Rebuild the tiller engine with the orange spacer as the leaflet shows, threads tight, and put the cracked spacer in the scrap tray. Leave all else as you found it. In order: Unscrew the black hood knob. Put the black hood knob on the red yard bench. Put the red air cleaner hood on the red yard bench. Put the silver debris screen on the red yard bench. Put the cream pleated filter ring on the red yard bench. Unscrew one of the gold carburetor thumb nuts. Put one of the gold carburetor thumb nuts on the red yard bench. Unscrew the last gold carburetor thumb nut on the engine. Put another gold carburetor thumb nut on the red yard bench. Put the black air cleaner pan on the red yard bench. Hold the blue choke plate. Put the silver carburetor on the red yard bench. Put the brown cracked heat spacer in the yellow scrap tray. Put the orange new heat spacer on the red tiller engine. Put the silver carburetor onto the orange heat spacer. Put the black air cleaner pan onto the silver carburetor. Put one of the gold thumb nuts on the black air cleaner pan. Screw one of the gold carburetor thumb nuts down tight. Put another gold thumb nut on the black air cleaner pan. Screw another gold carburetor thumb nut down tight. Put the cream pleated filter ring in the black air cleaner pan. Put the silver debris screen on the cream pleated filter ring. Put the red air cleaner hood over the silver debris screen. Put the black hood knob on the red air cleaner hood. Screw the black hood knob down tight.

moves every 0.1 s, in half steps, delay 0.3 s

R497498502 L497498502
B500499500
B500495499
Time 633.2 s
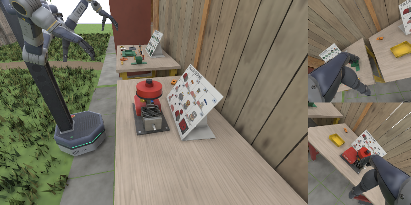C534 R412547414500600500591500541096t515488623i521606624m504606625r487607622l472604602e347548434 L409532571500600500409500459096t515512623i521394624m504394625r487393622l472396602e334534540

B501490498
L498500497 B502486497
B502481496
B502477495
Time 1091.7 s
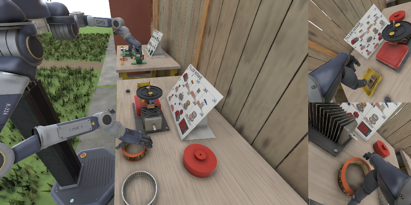C534 R477641363500600500598500521096t515467610i521626611m504626612r487627608l471619590e405570295 L469569499500600500403500522030t515484625i515422625m507456574r490460566l479461560e369514529

Rt501501500i500496501m500501498l500502498
Rt500511504i500491502m500499498
R499498498t500519507i500489503m500496500
R499488498
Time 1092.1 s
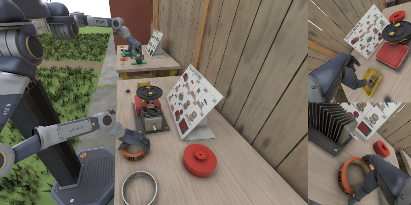C534 R477642362500600500598500521096t515475616i521616619m504614622r487612619l472607600e405570295 L469569499500600500403500522030t515484625i515422625m507456574r490460566l479461560e369514529

R498474501t500521506i499484506m500491504r500495503l500496503
R500454504t500521506i499483507m500490504l500495504
R502438511t500521506i499482507r500495503
R505424523i499481506
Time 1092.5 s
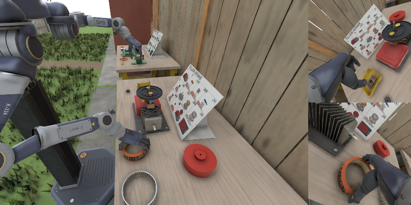C534 R477641362500600500598500521096t515479618i521614619m504613620r487613618l472609598e405570295 L469569499500600500403500522030t515484625i515422625m507456574r490460566l479461560e369514529

R507414533
R509408540
R508406542t498521505r501495501e561508520
R509406544e572510530
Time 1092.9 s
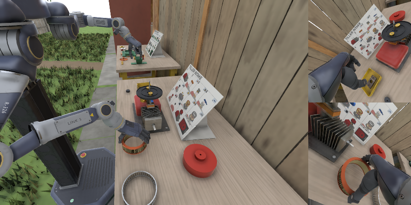C534 R478628365500600500598500521096t515479618i521614620m504612622r487608622l472605602e409568293 L469569499500600500403500522030t515484625i515422625m507456574r490460566l479461560e369514529

R510406546e581508538
R513408549e592502548
R514412551t496519504m501490502r501495501e600490555
R515416557e607478562
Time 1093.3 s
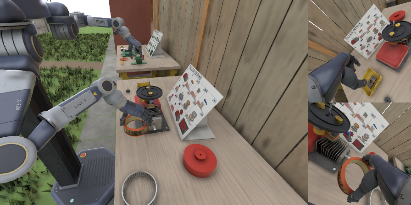C534 R480608374500600500598500521096t516480619i521615619m504612622r487607622l472604602e421569298 L469569499500600500403500522030t515484625i515422625m507456574r490460566l479461560e369514529

R517418563e608466571
R517422567e600456578
R518426572e591450582
R518434579e578448588
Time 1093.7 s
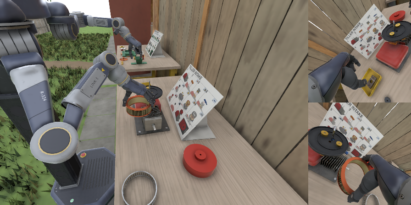C534 R483588386500600500598500521096t516480619i521615619m504612622r487607621l472604602e443568309 L469569499500600500403500522030t515484625i515422625m507456574r490460566l479461560e369514529

R518444584t496518504r501494502e564448592
R520462587e548456586
R521480584
R519494574
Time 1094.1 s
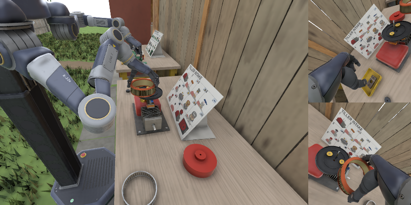C534 R488572402500600500598500521096t516480619i521615619m504613622r487607621l472604602e463557327 L469569499500600500403500522030t515484625i515422625m507456574r490460566l479461560e369513529

R515506560t495517504r501493502
R510522541
R505536523
R503550508
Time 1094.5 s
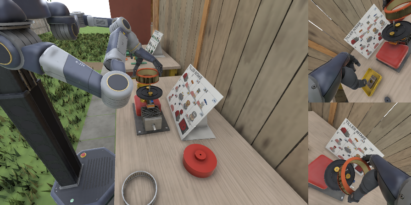C534 R492567421499600500598501521096t515480619i521615619m504613622r488607622l472604602e471550345 L469569499500600500403500522030t515484625i515422625m507456574r490460566l479461560e369513529

R499558498e488524489
R498554497
R498544497t497516504r500492502
R498530497
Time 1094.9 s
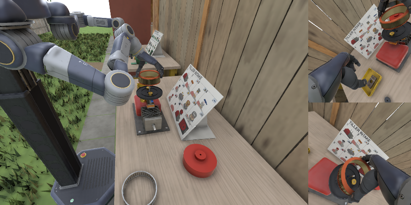C534 R494575428500600500598500521096t514480619i521614620m504612622r488607622l472604602e470553349 L469569499500600500403500522030t515484625i515422625m507456574r490460566l479461560e369513529

R498518497
R498510497
R499506498
hold
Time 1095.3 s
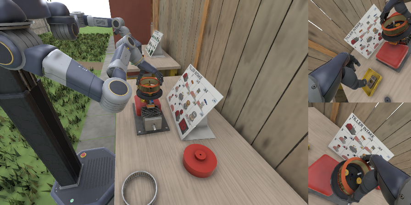C534 R494585428500600500598500521096t514480619i521614620m504612622r487607622l472604602e468557346 L469569499500600500403500522030t515484625i515422625m507456574r490460566l479461560e369513529

hold
Rt497515504r501492502
hold
hold
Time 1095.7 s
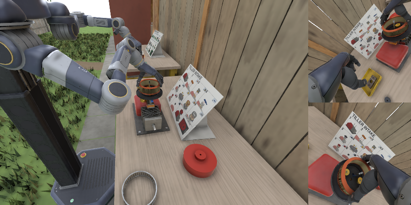C534 R494587428500600500598500521096t514479619i521614620m504612622r487607622l472604602e467558346 L469569499500600500403500522030t515484625i515422625m507456574r490460566l479461560e369514529

hold
R498498497
R498498494
Rt498515504i498482506r501491502
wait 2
R499496498498502501500
R501496497498502504500
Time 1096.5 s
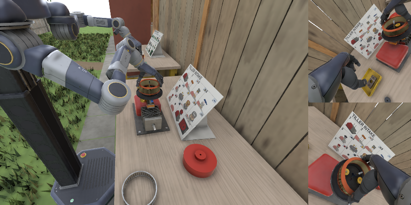C534 R494586427500600500598500521096t514479619i521614620m504612622r487606622l472604602e467558346 L469569499500600500403500522030t515484625i515422625m507456574r490460566l479461560e369514529

R501502497
R500510496
R500514496
R498514497
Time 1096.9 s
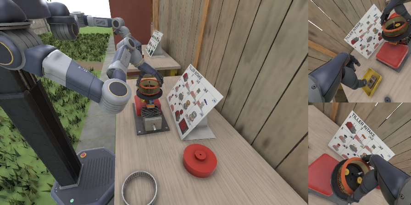C534 R495586427498600499598502520096t515479619i521614620m504612622r487606622l472604602e468558346 L469569499500600500403500522030t515484625i515422625m507456574r490460566l479461560e369514529

R496514498
R499512498
R499508498
R498506497
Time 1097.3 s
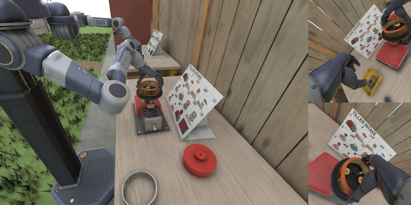C534 R495589427498600499598502520096t515479619i521614620m504612622r487606622l472604602e467559346 L469569499500600500403500522030t515484625i515422625m507456574r490460566l479461560e369514529

hold
hold
Rt499508503i499491503m501496501r501496501
Rt499500500i500500501m500500501r500500501
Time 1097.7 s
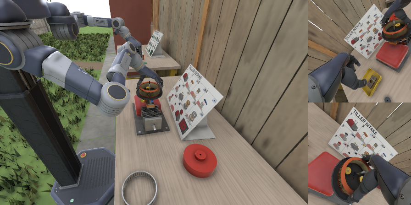C534 R495591427498600499598502520096t515479619i521614620m504612622r487606622l472604602e466560346 L469569499500600500403500522030t515484625i515422625m507456574r490460566l479461560e369513529

Rt500499499i500501499m500502499r500502499l500501499
Rt500498498i500501498m500502498r500502498l500503498
Rt499497498i500504497m500503497r500503497l500505497
Rt499495496i500506494m500507494r500512492l500512491
R499498498t498490491i500510490m500513490r501514490l499514488
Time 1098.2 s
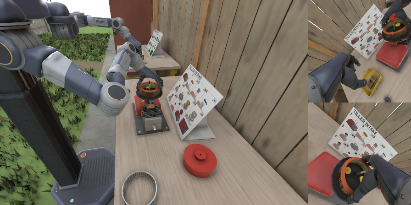C534 R495591427499600499598501520096t516477618i521618619m504614622r487608622l472605602e466560345 L469569499500600500403500522030t515484625i515422625m507456574r490460566l479461560e369514529

Rt499492493i500506493
Rt501496496i500504497r500510493l498506493
Rt501500499i500501500
R499492498t501498497i500503498m500503497r500507495l499504495
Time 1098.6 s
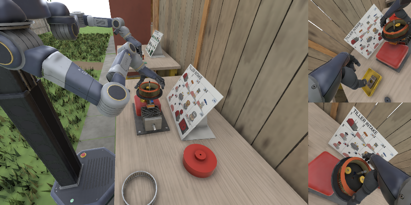C534 R495591427498600499598502520096t514467611i521625611m504624613r488620612l472618591e466561346 L469569499500600500403500522030t515484625i515422625m507456574r490460566l479461560e369514529

R499480498l499504496e508484502
R498462497l499504496
R498446497l499503496
R499440498
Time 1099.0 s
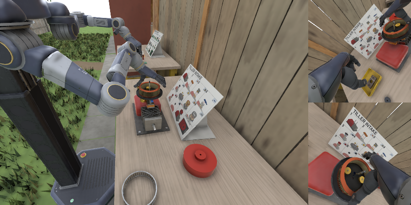C534 R495590427498600499598502520096t515465607i521629608m504629609r488630606l471621588e466560346 L469569499500600500403500522030t515484625i515422625m507456574r490460566l479461560e369514529

R499440498
R499448487
R497462469e507482481
R496476446e498496461
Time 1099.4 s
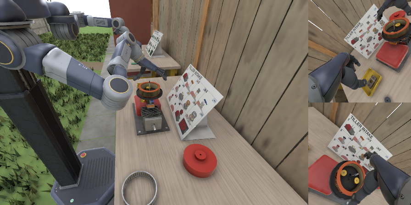C534 R495579427498600499598502520096t515464606i521630607m504630608r488631605l470624585e469555347 L469569499500600500403500522030t515484625i515422625m507456574r490460566l479461560e369513529

R493486423500502500500e490506440
R493494407500504500500e478514426
R493500397500506500500e466522417
R491510394500506500500e454528413
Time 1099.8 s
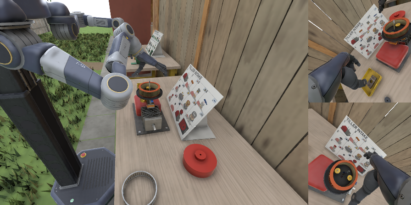C534 R494572419498600499598502520096t515464606i521630607m504630608r488631605l470624585e470552343 L469569499500600500403500522030t515484625i515422625m507456574r490460566l479461560e369513529

R492522396500506500500e442532414
R493536400500506500500e428538418
R493548404500506500500e415540426
R492556410500508500500e406542435
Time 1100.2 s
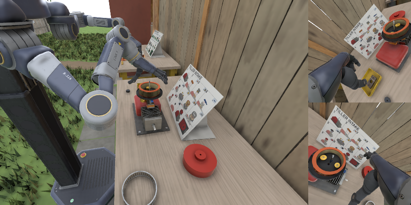C534 R493573397499600500599501516096t515464606i521630607m504630608r488631605l470624585e463557325 L469569499500600500403500522030t515484625i515422625m507456574r490460566l479461560e369513529

R493558412499508498500e398538445
R493560412499508498500e391534453
R494560413500508500500e390526462
R494562413500508500500e391520470
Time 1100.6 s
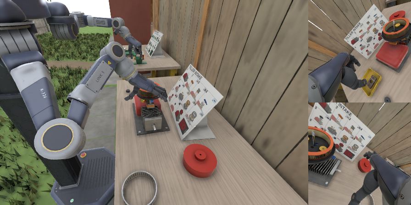C534 R491584376499600500599501511096t515464606i521630607m504630608r488631605l470624585e444566308 L469569499500600500403500522030t515484625i515422625m507456574r490460566l479461560e369514529

R493562412500508500500e393512478
R493562412500508500500e401504483
R493560412499508498500e411496488
R493562412499508498500e423488488
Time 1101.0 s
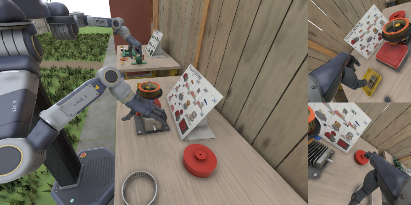C534 R490598357499600500600501505096t515464606i521630607m504630608r488631605l470624585e419572299 L469569499500600500403500522030t515484625i515422625m507456574r490460566l479461560e369514529

R494562413500506500500e443462470
R494560416500506500500e467434452
R494558416500506500500e484422449
R493554423e496428457
